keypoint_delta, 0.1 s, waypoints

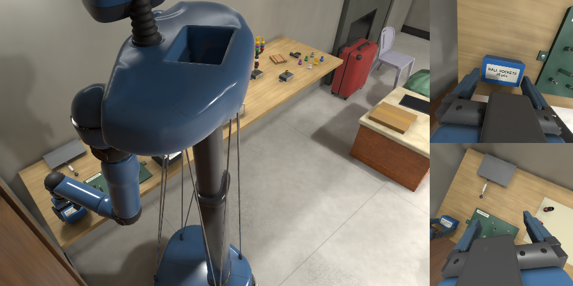R -563 914 1073, -49 86 10, 21 1 98, 94. L -655 1123 754, -8 99 9, 73 0 68, 94. Base. Camera 2049, -3 70 71, 100 4 0

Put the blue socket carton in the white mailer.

R500500500 L500500501496499496504499501 B500500500
